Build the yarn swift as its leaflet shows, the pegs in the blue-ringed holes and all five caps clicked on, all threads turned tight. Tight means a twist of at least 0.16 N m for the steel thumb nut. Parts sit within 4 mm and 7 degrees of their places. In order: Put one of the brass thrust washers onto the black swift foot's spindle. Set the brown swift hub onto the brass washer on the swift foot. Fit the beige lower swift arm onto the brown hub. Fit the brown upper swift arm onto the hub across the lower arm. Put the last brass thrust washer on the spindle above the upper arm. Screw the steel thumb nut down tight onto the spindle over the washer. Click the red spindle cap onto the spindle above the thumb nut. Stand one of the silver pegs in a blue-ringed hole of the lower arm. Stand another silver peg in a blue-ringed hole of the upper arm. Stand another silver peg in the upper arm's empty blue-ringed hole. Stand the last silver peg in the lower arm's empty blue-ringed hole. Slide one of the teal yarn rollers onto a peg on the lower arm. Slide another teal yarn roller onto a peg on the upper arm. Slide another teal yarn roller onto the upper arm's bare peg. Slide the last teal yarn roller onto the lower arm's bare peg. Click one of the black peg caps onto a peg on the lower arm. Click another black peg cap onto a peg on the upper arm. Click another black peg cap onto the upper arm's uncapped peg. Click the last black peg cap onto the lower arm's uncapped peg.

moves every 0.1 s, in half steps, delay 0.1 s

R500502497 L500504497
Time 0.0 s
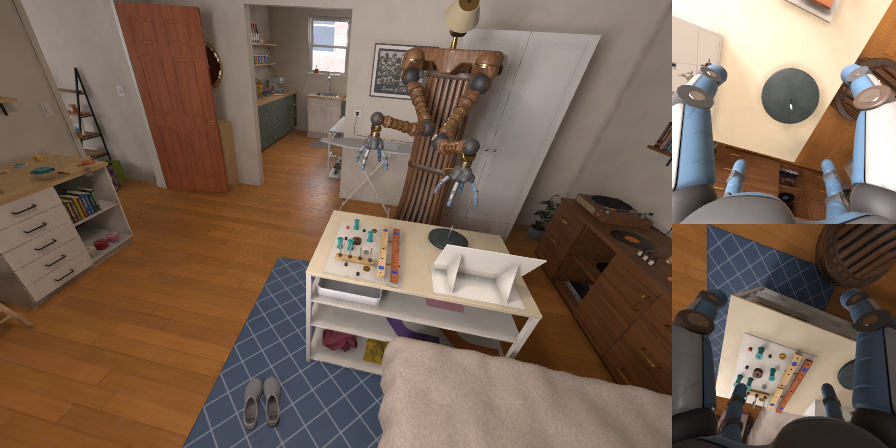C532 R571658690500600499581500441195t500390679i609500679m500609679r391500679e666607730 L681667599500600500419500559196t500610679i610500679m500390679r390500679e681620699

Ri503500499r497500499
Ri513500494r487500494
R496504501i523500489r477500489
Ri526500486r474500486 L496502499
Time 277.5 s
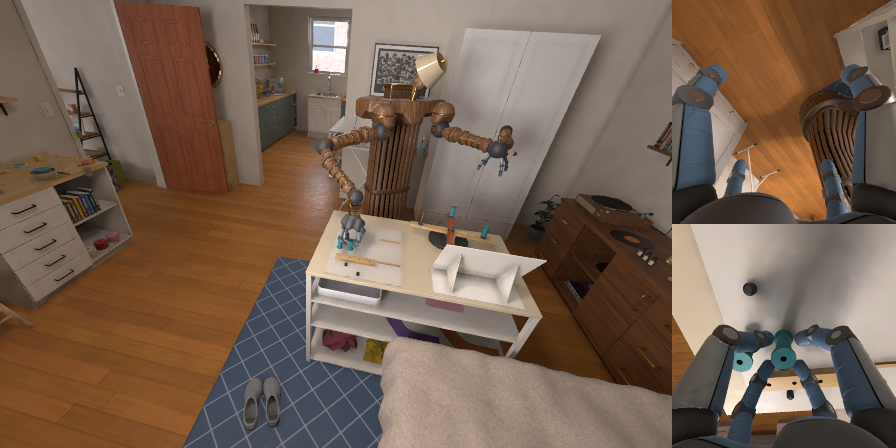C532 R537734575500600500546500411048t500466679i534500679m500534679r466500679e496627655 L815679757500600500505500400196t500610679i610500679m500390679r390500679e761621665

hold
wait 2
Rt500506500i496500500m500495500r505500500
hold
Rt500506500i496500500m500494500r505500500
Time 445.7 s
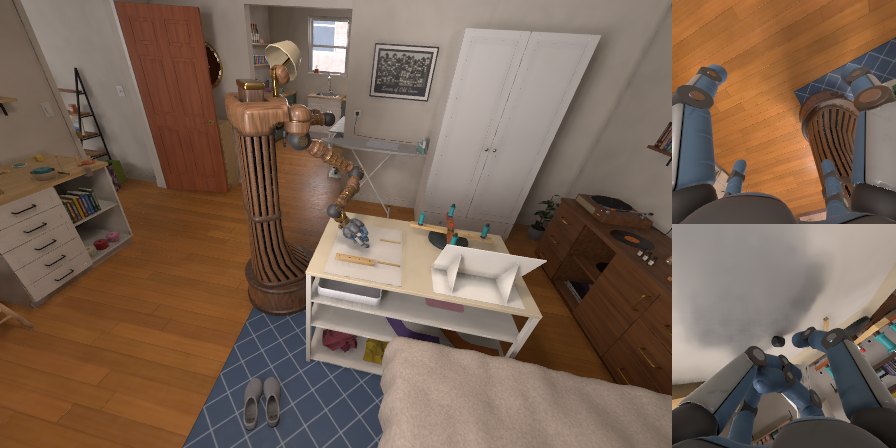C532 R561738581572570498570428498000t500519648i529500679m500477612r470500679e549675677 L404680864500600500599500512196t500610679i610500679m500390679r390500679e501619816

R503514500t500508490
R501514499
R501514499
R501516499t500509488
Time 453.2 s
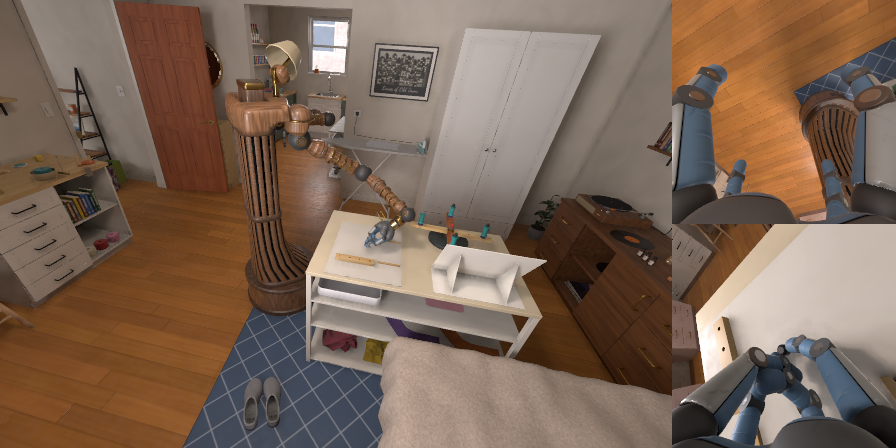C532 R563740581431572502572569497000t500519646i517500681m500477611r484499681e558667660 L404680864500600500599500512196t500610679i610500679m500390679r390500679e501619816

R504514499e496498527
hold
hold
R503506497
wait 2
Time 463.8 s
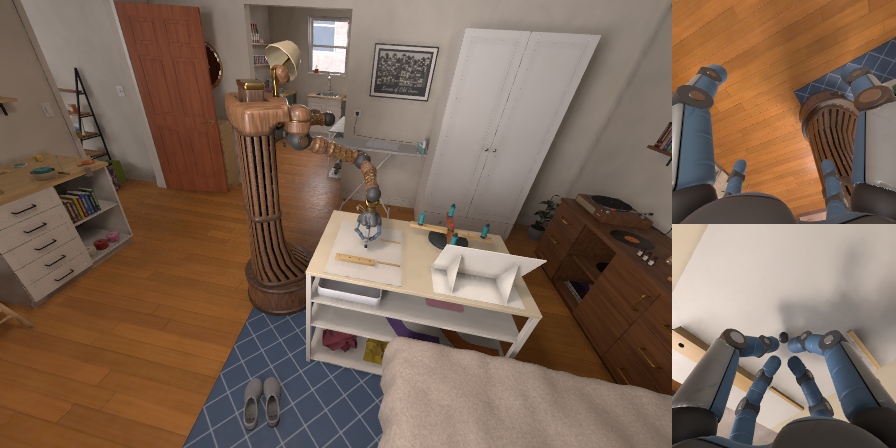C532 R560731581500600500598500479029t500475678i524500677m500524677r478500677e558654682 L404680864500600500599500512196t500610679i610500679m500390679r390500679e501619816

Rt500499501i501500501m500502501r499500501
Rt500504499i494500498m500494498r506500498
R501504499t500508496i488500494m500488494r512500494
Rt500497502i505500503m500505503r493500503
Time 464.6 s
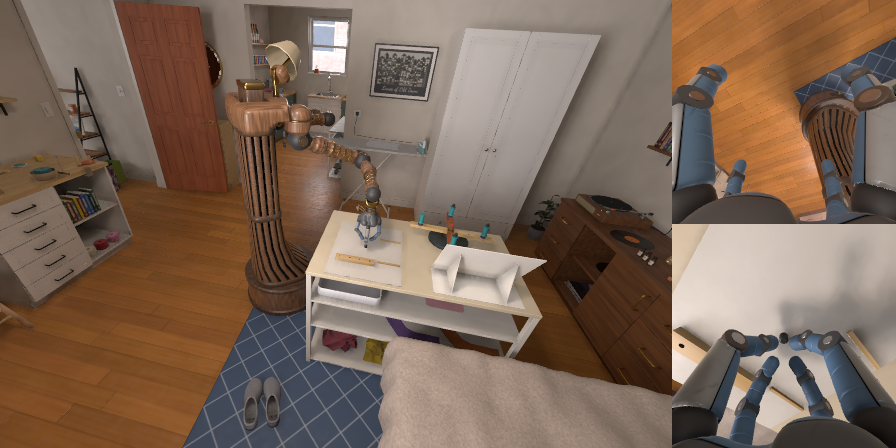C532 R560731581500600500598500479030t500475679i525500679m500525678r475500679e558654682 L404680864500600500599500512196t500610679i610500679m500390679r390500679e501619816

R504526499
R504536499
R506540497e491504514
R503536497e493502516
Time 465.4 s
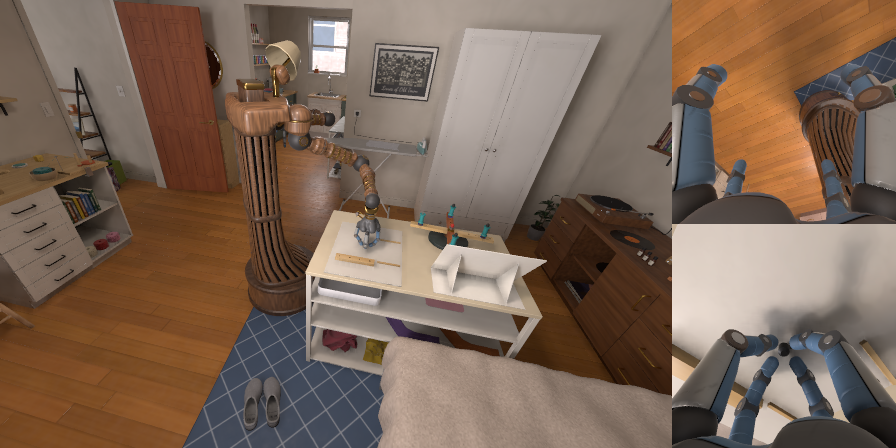C532 R560741581500600500598500479031t500475679i525500679m500525679r475500679e556659681 L404680864500600500599500512196t500610679i610500679m500390679r390500679e501619816

R504512499
hold
R501506499
hold
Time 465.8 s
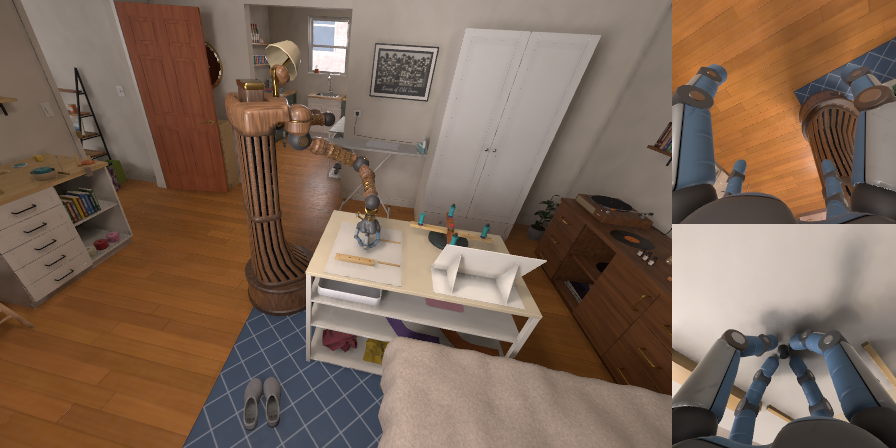C532 R560743581500600500598500479031t500475679i525500679m500525679r475500679e556660681 L404680864500600500599500512196t500610679i610500679m500390679r390500679e501619816

hold
Rt500503500i497500500m500498500r503500500
Rt500505500i495500500m500496500r505500500
Rt500505500i495500500m500495500r505500500
Rt500505500i494500500m500495500r505500500
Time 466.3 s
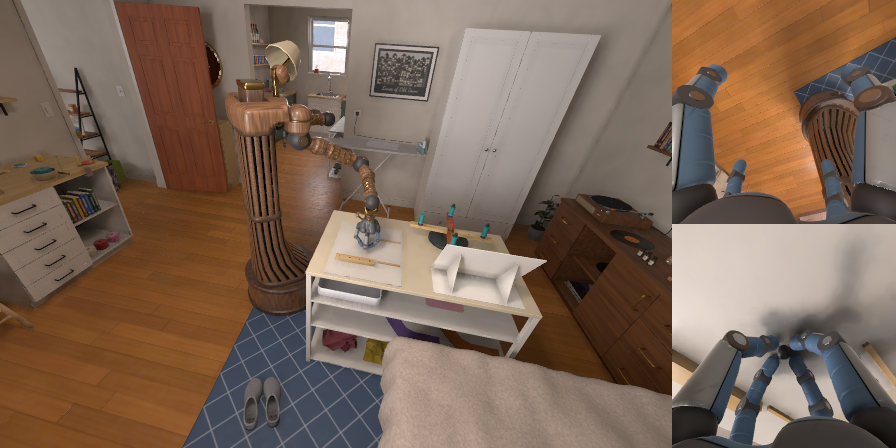C532 R560743581500600500598500479025t500479679i522500679m500523679r478500679e556660681 L404680864500600500599500512196t500610679i610500679m500390679r390500679e501619816

Rt500505500i494500500m500495500r505500500
Rt500505500i494500500m500495500r505500500
Rt500506500i494500500m500495500r506500500
Rt500504497i493500496m500494496r507500496
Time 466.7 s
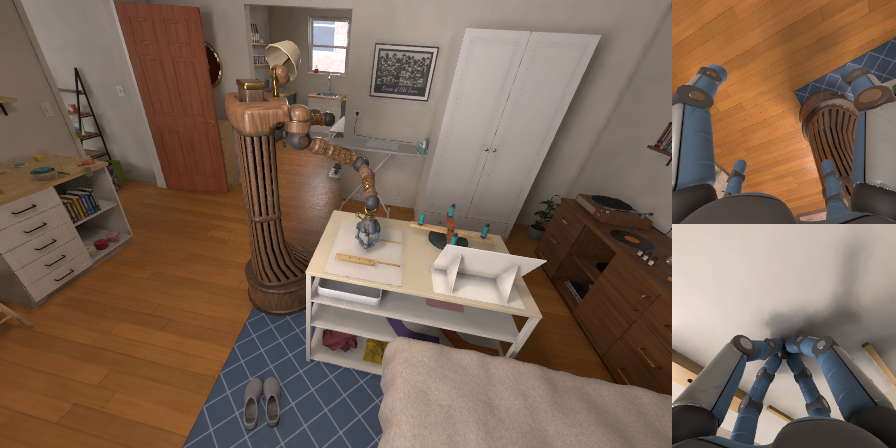C532 R560742581500600500598500479015t500484680i517500680m500518680r482500680e556659681 L404680864500600500599500512196t500610679i610500679m500390679r390500679e501619816

Rt500511493i483500489m500483490r517500489
Rt500518487i473500481m500474482r527500481
Rt500519487i471500480m500472481r529500480
Rt500518488i472500481r528500481
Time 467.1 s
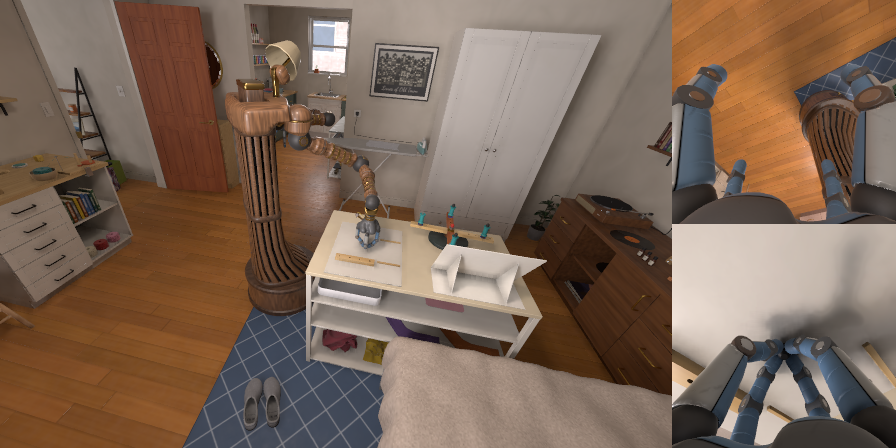C532 R560743581500600500598500479012t500486678i515500678m500517678r484500678e556660681 L404680864500600500599500512196t500610679i610500679m500390679r390500679e501619816

Rt500518489
hold
hold
R504486499
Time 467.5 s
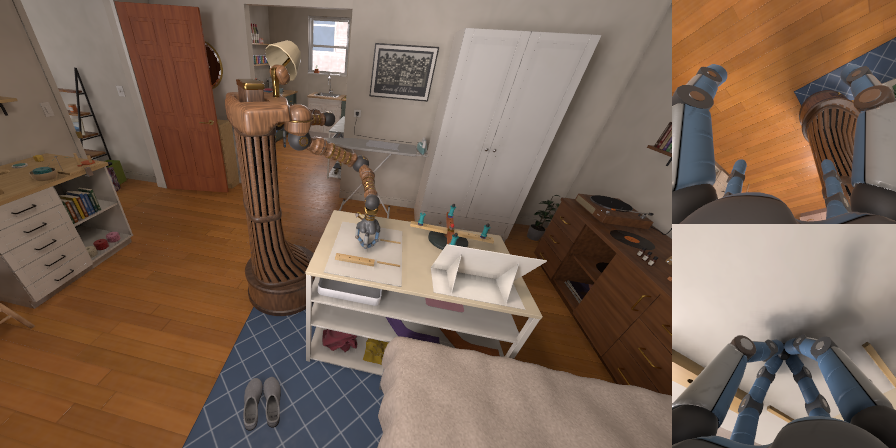C532 R560743581500600500598500479012t500485678i515500678m500517678r484500678e556660681 L404680864500600500599500512196t500610679i610500679m500390679r390500679e501619816

R508468500
R525452509
R544442516e507448535
R563438524e507440538
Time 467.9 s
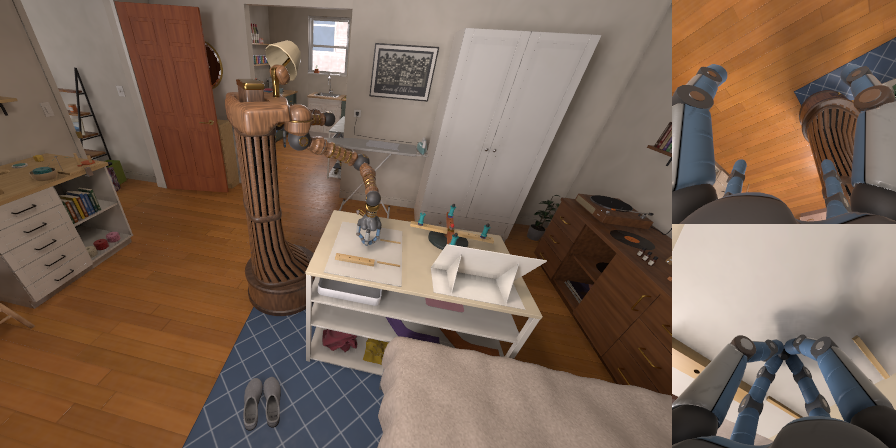C532 R564734583500600500598500479012t500485678i515500678m500517678r484500678e557654684 L404680864500600500599500513196t500610679i610500679m500390679r390500679e501619816

R579442532e503442542
R587448534e500446542
R589452536e497450540
R592456536e497450537
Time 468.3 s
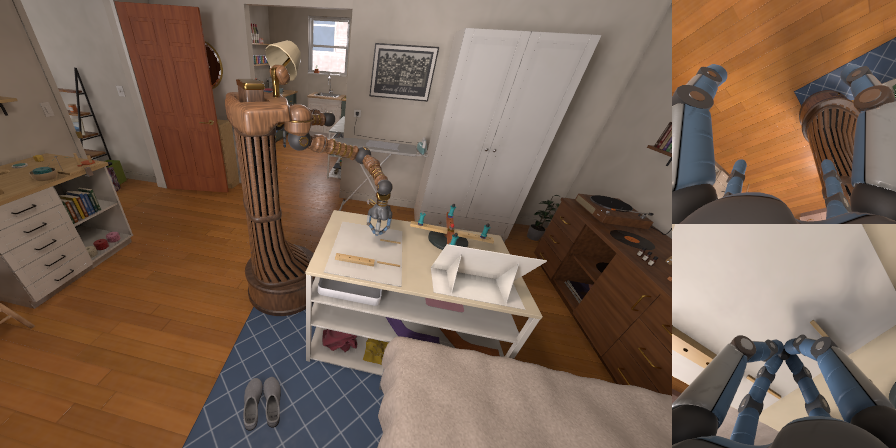C532 R580721590500600500598500479012t500485678i515500678m500517678r484500678e559644689 L404680864500600500599500512196t500610679i610500679m500390679r390500679e501619816

R593458537e497450534
R595460539500498500500r527501482e496454533
R596462540e496454530
R596464540e497454525
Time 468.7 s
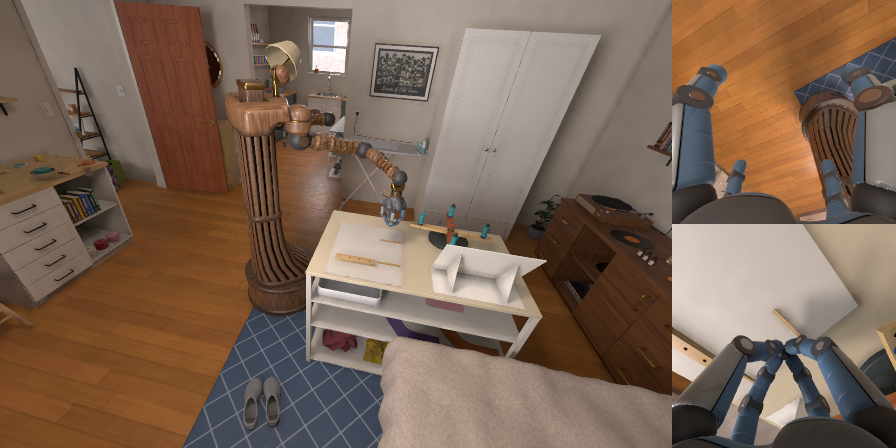C532 R600710599499600500598501479012t500485678i515500678m500517678r484500678e560636690 L404680864500600500599500512196t500610679i610500679m500390679r390500679e501619816

R597464539
R597466539
R596466537e500460514
R596470537e503458509
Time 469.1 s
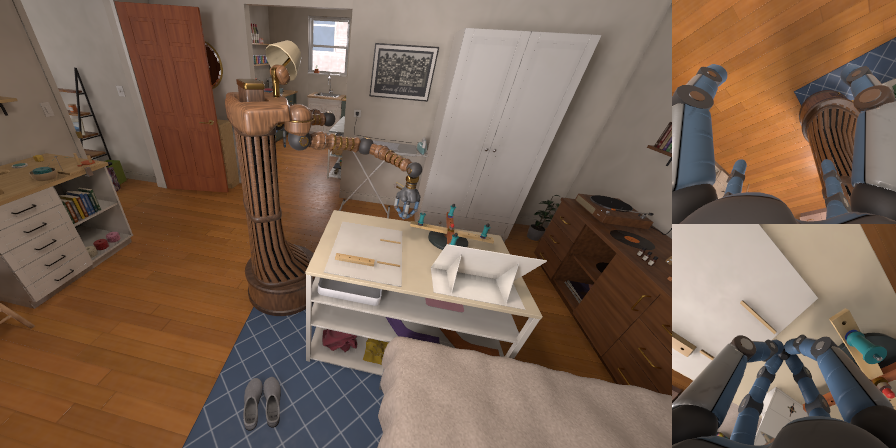C532 R620702608499600500598501479012t500485678i515500678m500517678r484500678e563630688 L404680864500600500599500512196t500610679i610500679m500390679r390500679e501619817

R593472537e504462504
R589476536e504468501
R582484532e501468504
R572492527
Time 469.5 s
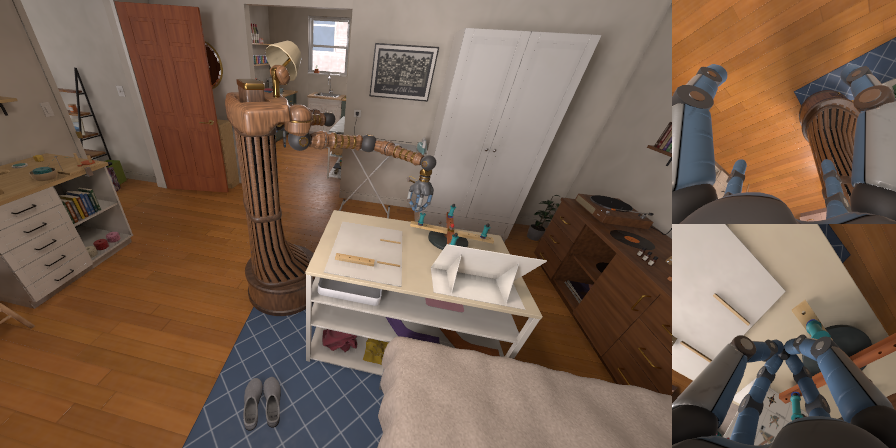C532 R639695616499600500598501479012t500486678i515500678m500517678r484500678e566625681 L404680864500600500599500512196t500610679i610500679m500390679r390500679e501619817

R561500524
R542514514
R527526507
R513526501
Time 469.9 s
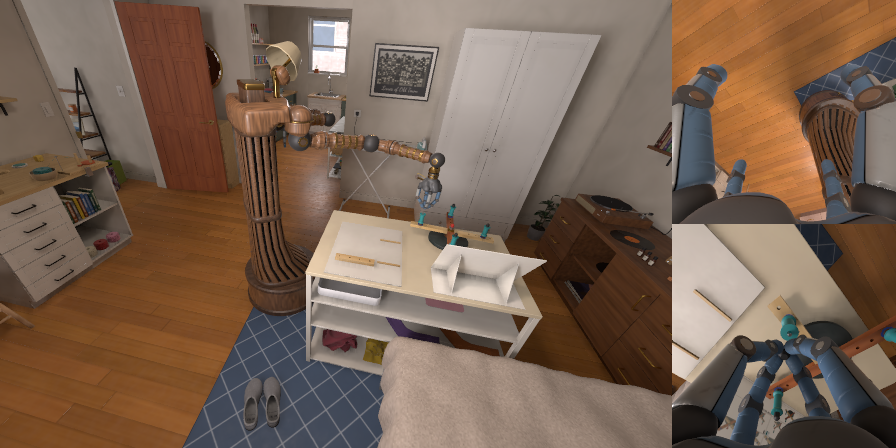C532 R650695621499600500598501479012t500486678i515500678m500517678r484500678e568625676 L404680864500600500599500512196t500610679i610500679m500390679r390500679e501619817

R507518499
R504512499
R504510499
hold
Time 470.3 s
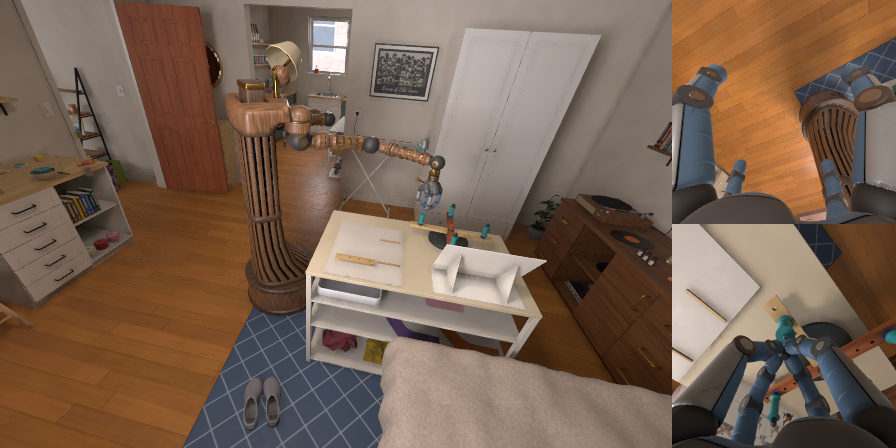C532 R650698621500600500598500479012t500486678i515500678m500517678r484500678e568627676 L404680864500600500599500512196t500610679i610500679m500390679r390500679e501619817

hold
Rt500517489m499473482r527502482
hold
hold
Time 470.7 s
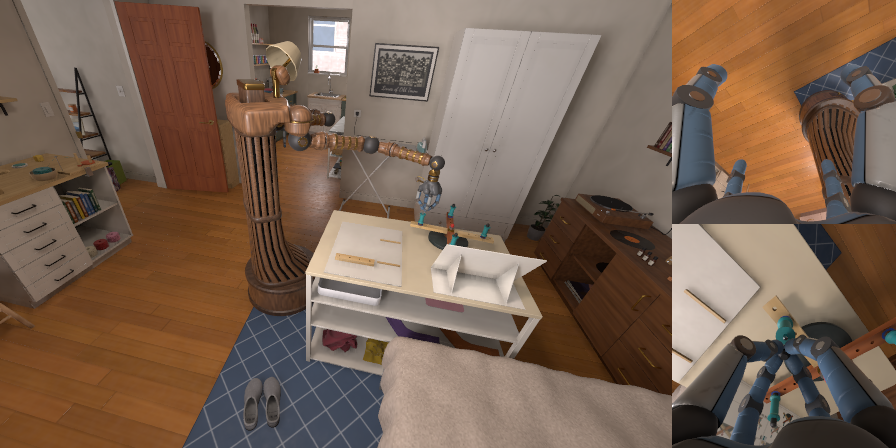C532 R650698621500600500598500479012t500486678i515500678m500517678r484500678e568627676 L404680864500600500599500512196t500610679i610500679m500390679r390500679e501619817

hold
R507506499
hold
hold
hold
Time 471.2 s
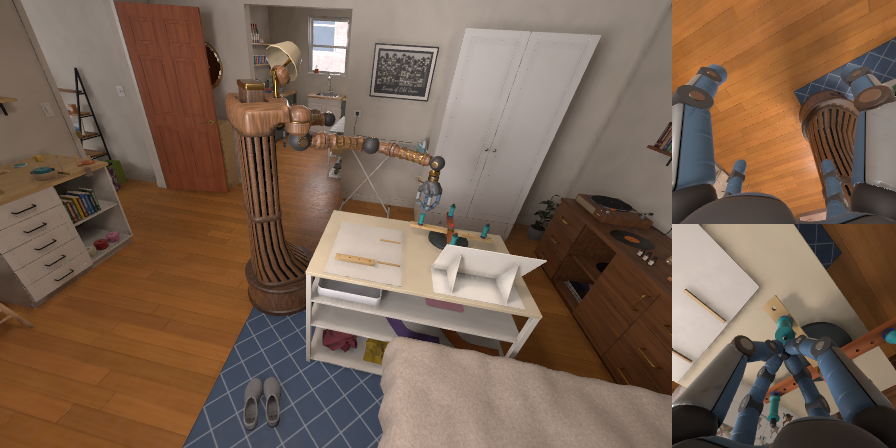C532 R651698621500600500598500479012t500486678i515500678m500517678r484500678e568627676 L404680864500600500599500512196t500610679i610500679m500390679r390500679e501619817

hold
hold
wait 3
R501514507
R497522517
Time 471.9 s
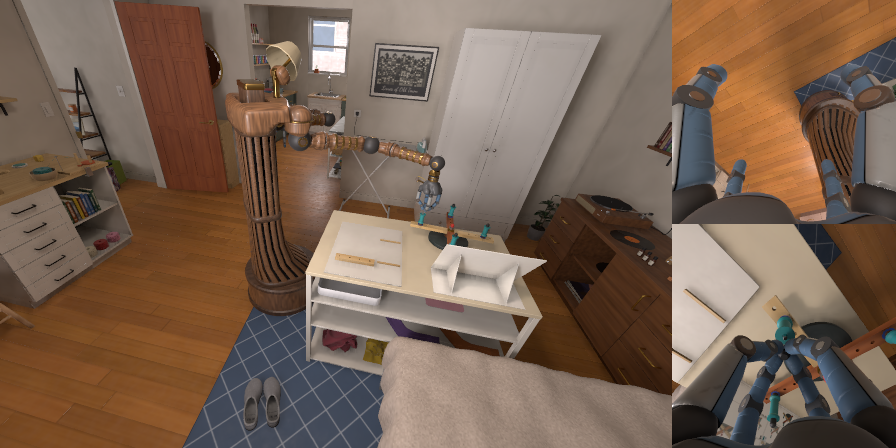C532 R651698621500600500598500479012t500486678i515500678m500517678r484500678e568627677 L404680864500600500599500512196t500610679i610500679m500390679r390500679e501619817

R499524513
R503520503
R504516499
R506514500
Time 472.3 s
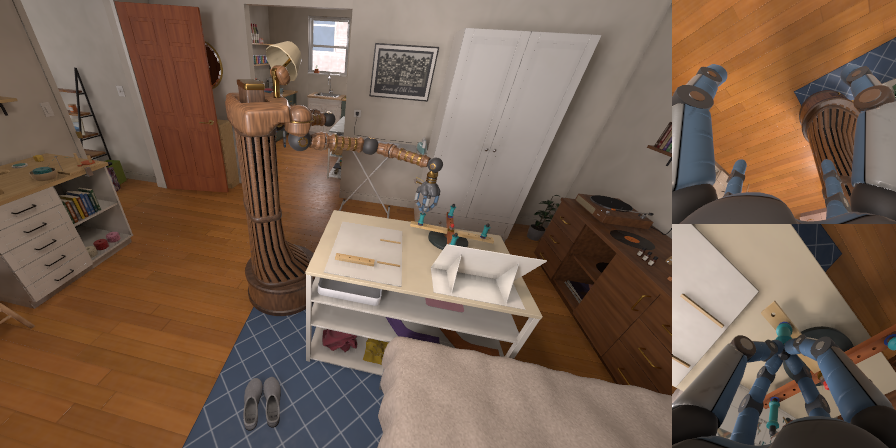C532 R649702623500600500598500479012t500486678i515500678m500517678r484500678e567629678 L404680864500600500599500512196t500610679i610500679m500390679r390500679e501619817

R506514500e490484532
R507514499
R507514499
R504518499
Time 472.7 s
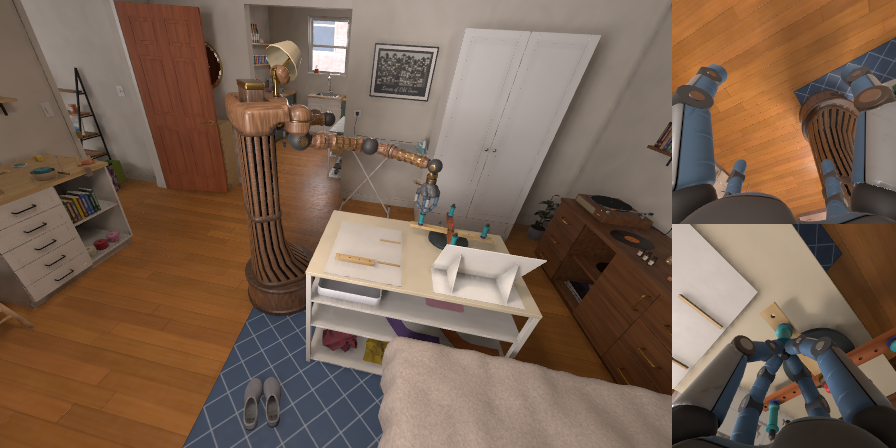C532 R650704624500600500598500479012t500486678i515500678m500517678r484500678e567629678 L404680864500600500599500512196t500610679i610500679m500390679r390500679e501619817

R504516499
R504516499
hold
hold
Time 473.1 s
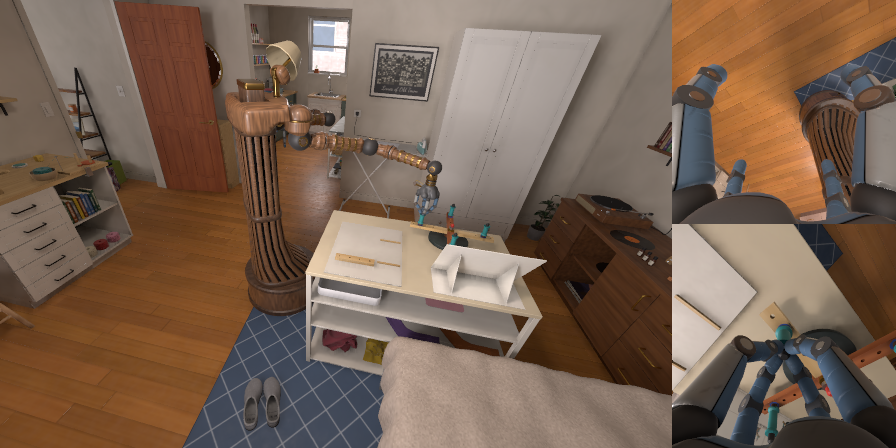C532 R649706624500600500598500479012t500486678i515500678m500517678r484500678e566631678 L404680864500600500599500512196t500610679i610500679m500390679r390500679e501619817

hold
R506512497
R506516497
R504518499
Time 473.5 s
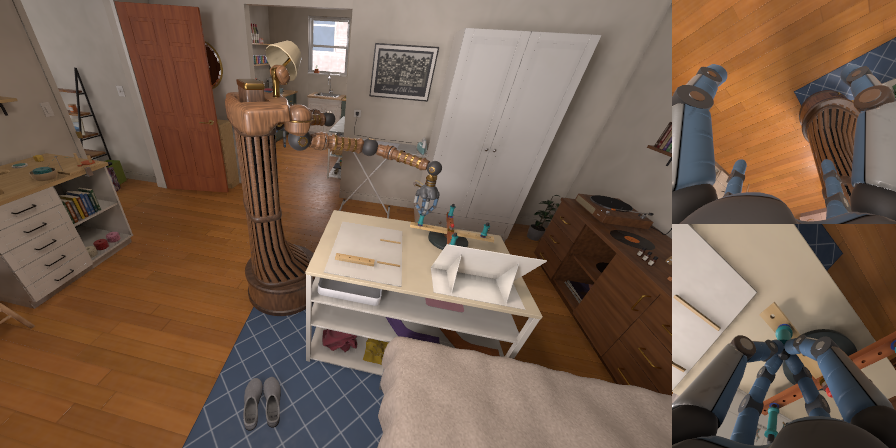C532 R649707624500600500598500479012t500486678i515500678m500517678r484500678e567631678 L404680864500600500599500512196t500610679i610500679m500390679r390500679e501619817

R506518500
R506520500
R506522497
R506524497
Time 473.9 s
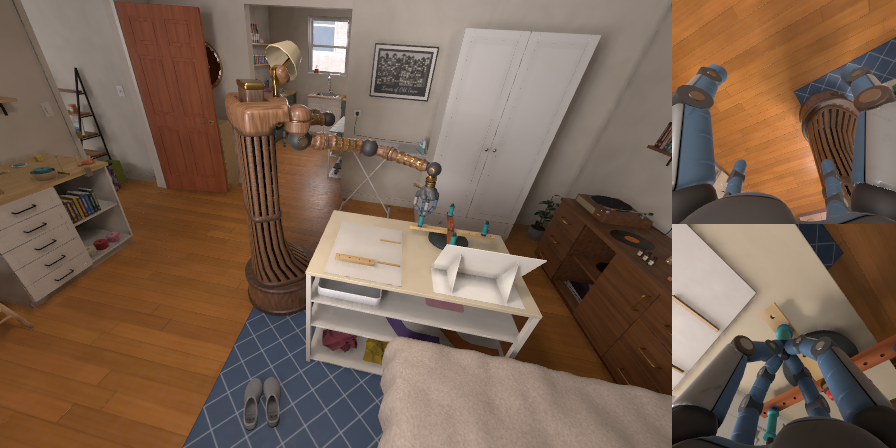C532 R649709624500600500598500479011t500486678i515500678m500516678r484500678e566632677 L404680864500600500599500512196t500610679i610500679m500390679r390500679e501619816

R507526499 L506500497
R507524499
Rt500518489r527500482
R506520497
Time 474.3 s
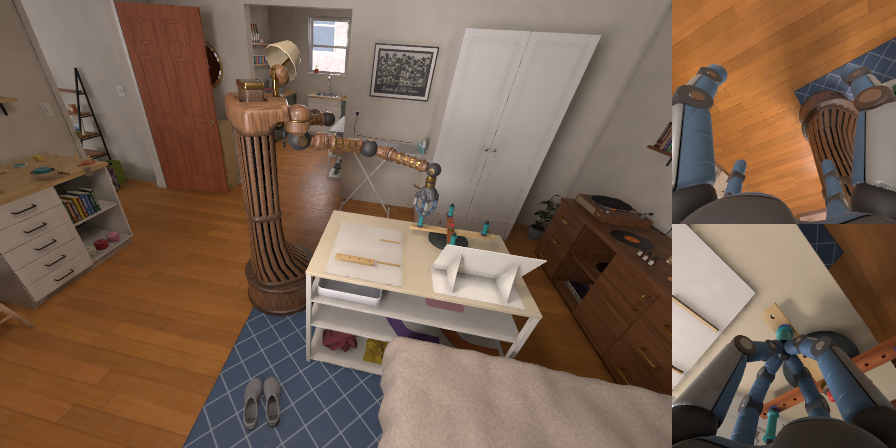C532 R649709624500600500598500479011t500485678i515500678m500516678r484500678e566633677 L404680864500600500599500512196t500610679i610500679m500390679r390500679e501619816

R507516499
R507512499
R506506497
R504504499
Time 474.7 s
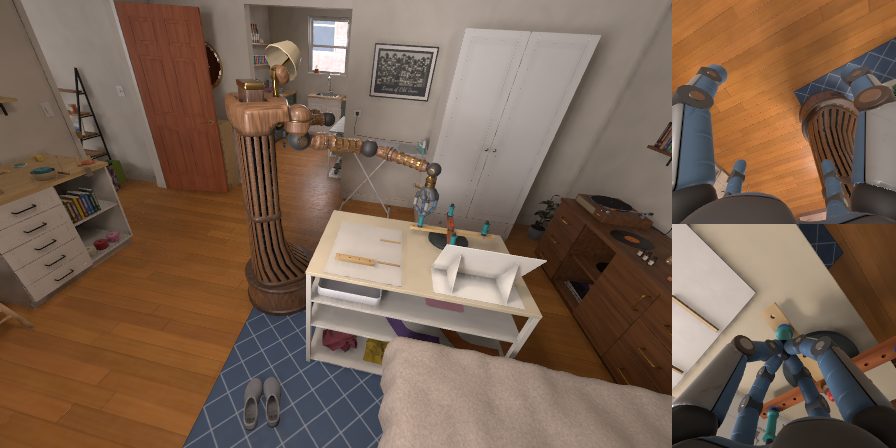C532 R649709623500600500598500479011t500485678i515499678m500516678r484499678e566632677 L404680864500600500599500512196t500610679i610500679m500390679r390500679e501619816

R506500500
R506496500
R504494499
R504494499
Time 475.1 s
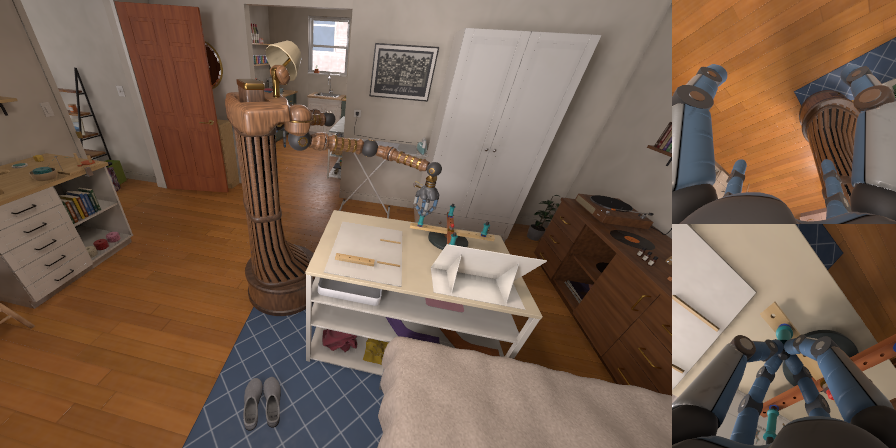C532 R649708624500600500598500479011t500485678i515500678m500516678r484499678e566632678 L404680864500600500599500512196t500610679i610500679m500390679r390500679e501619817

R504496499
R506498497
R506500497
hold
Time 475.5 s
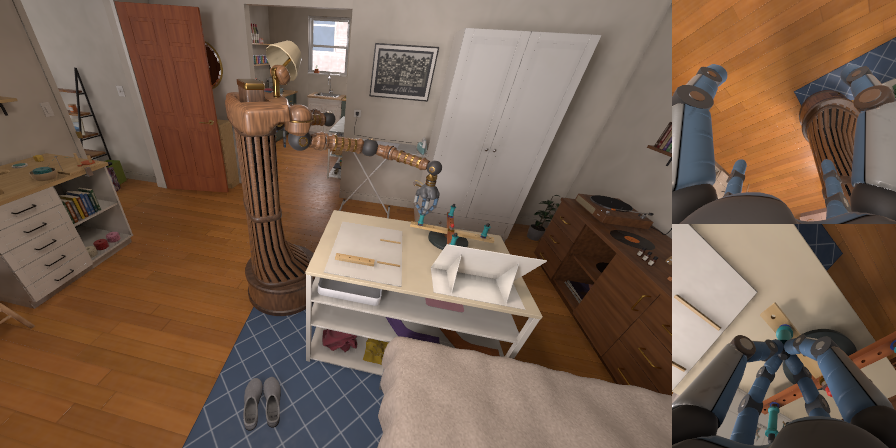C532 R649706623500600500598500479011t500485678i515500678m500516678r484499678e566631678 L404680864500600500599500512196t500610679i610500679m500390679r390500679e501619817

hold
R506504500t500514492i479500487m500479488r521501487
Rt500505497i492500496m500493496r508500496
R504502499t500499500i501500500m500501500r499500500
Rt500499500i501500500
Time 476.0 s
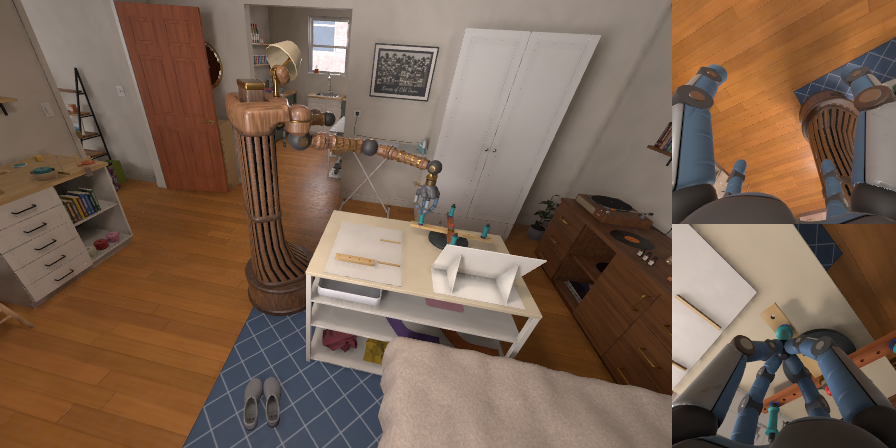C532 R649705624500600500598500479014t500484679i516500679m500517678r483499679e566631678 L404680864500600500599500512196t500610679i610500679m500390679r390500679e501619817

R504502499t500499499i501500499m500501499r499500499
R506502500t500498499i502500499m500502499r499500499
R507502499t500494500i506500500m500506500r495500500
Rt500493500i508500500m500508500r493501500
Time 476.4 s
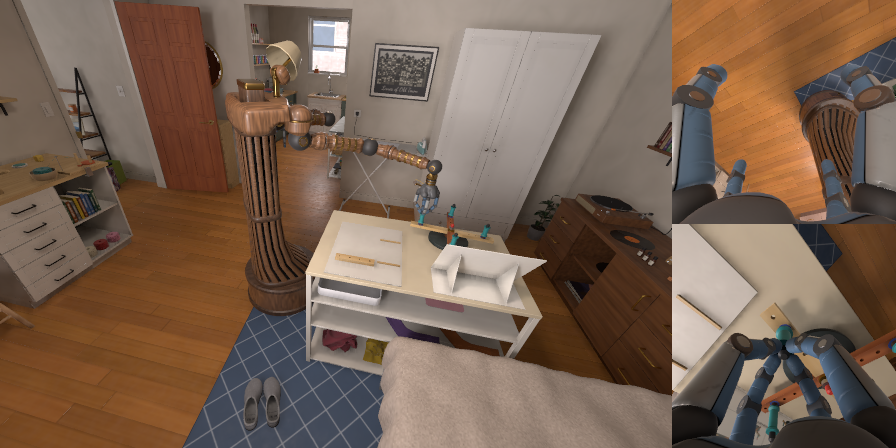C532 R649705624500600500598500479021t500480678i519500678m500520678r480499678e566630678 L404680864500600500599500512196t500610679i610500679m500390679r390500679e501619817

Rt500495501m500505501
Rm500502501
R504504499t500496501i504500501m500503501r496500501
R504490499t500491500i509500500m500508500r491500500e491472537
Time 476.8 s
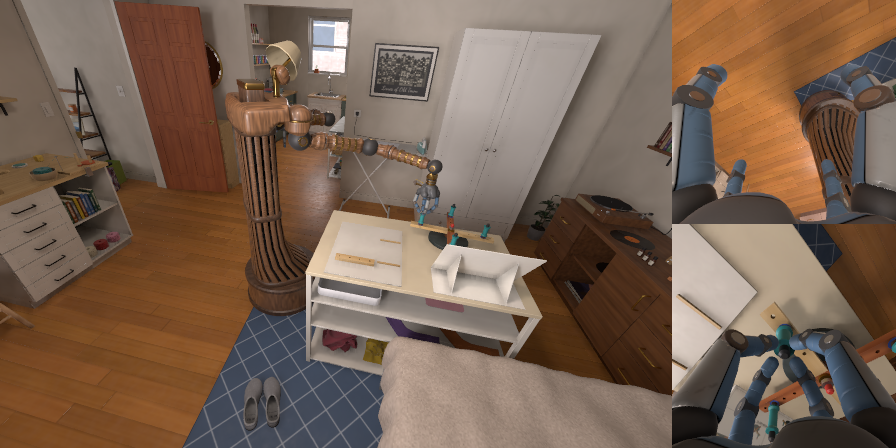C532 R649705624500600500598500479032t500474679i526500678m500526679r474500678e566630678 L404680864500600500599500512196t500610679i610500679m500390679r390500679e501619817

R504470499t500486500i513500500m500513500r487500500
R503448500t500484500i517500500m500517500r483500500
R499432499t500484500i517500501m500517501r483500501
R487418499e486446548
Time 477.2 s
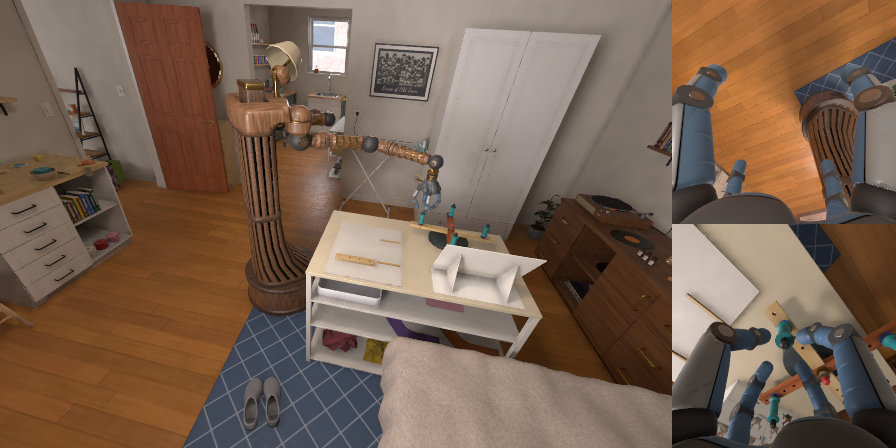C532 R649693623500600500598500479068t500456679i543500679m500543679r457500679e567624680 L404680864500600500599500512196t500610679i610500679m500390679r390500679e501619817

R472414503e480440559
R458422505m500503500e474448568
R448438504e468456573
R448456504
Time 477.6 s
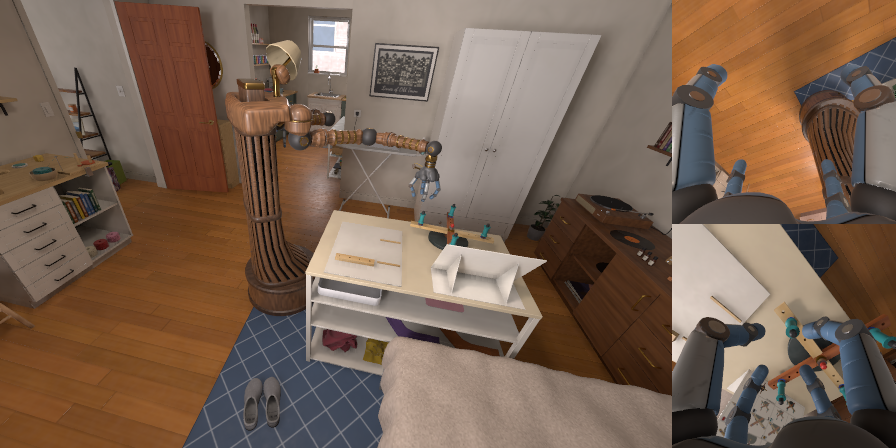C532 R639675625501600500598499480080t500450679i549500679m500550679r451500679e563615689 L404680864500600500599500512196t500610679i610500679m500390679r390500679e501619817

R452472503
R466484503
R477494500
R490500499
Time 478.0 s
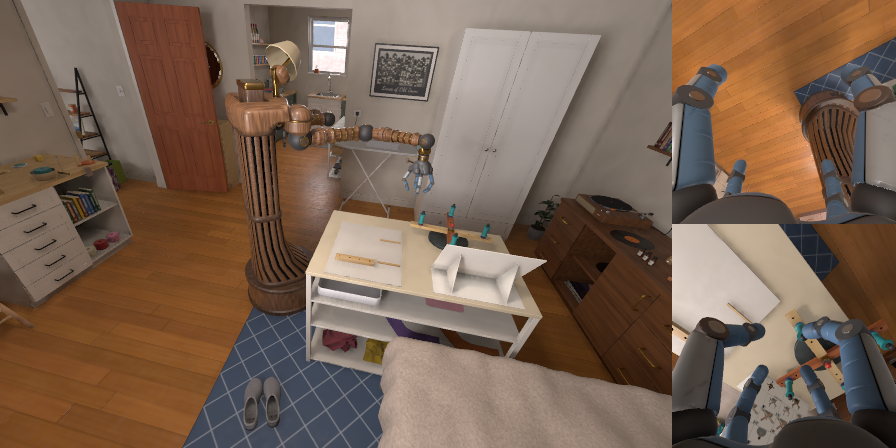C532 R630670625501600500598499480080t500450679i549500679m500550679r451500679e560613695 L404680864500600500599500512196t500610679i610500679m500390679r390500679e501619816

hold
hold
hold
hold
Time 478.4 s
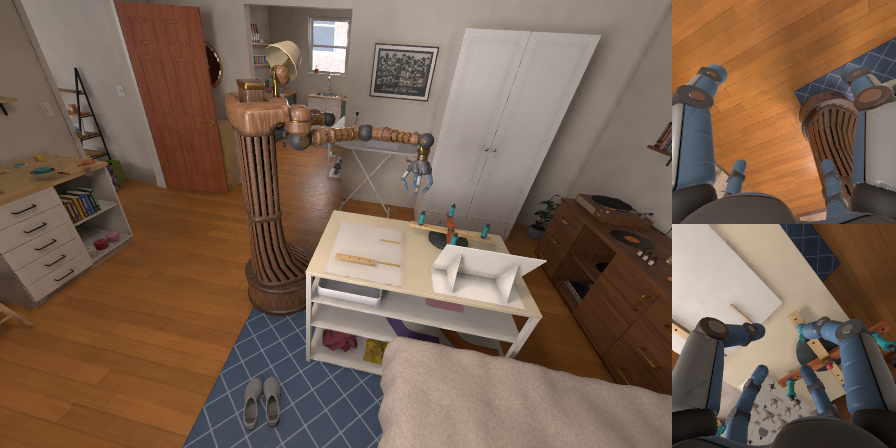C532 R630670625500600500598500479080t500450679i549500679m500550679r451500679e560613695 L404680864500600500599500512196t500610679i610500679m500390679r390500679e501619817

hold
hold
hold
hold
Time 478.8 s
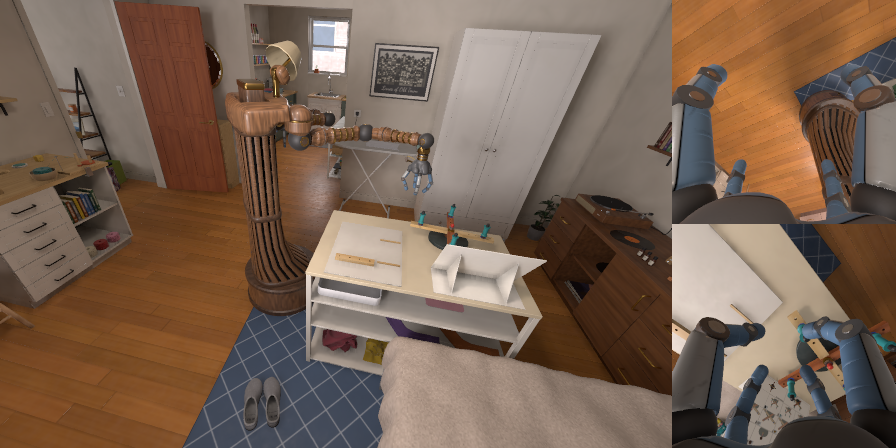C532 R630670625500600500598500479080t500450679i549500679m500550679r451500679e560613695 L404680864500600500599500512196t500610679i610500679m500390679r390500679e501619817

hold
hold
hold
hold
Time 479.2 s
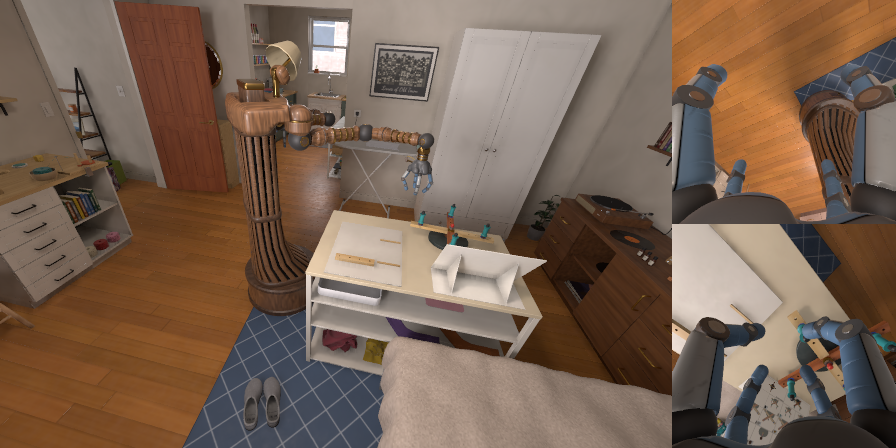C532 R630670625500600500598500479080t500450679i549500679m500550679r451500679e560613695 L404680864500600500599500512196t500610679i610500679m500390679r390500679e501619817

done
